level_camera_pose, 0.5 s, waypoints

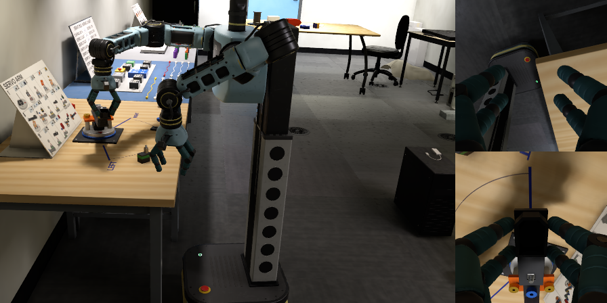R -414 512 1608, -1 100 0, -93 -1 -37, 33, tips 19 -24 131, 19 25 131, -19 24 131, -19 -25 131. L -125 538 1215, 4 98 17, -98 0 22, 54, tips 19 35 131, 19 -35 131, -19 -35 131, -19 35 131. Base. Camera 674, 2 37 93, 100 -6 0
R396628652499600500407499463033t500500500i500500500m500500500r500500500 L469635554504598517402500522054t500500500i500500500m500500500r500500500 B500500500

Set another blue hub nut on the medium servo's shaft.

R397628652499600500407499463045t500494500i500506500m500506500r500494500 Lt500499500
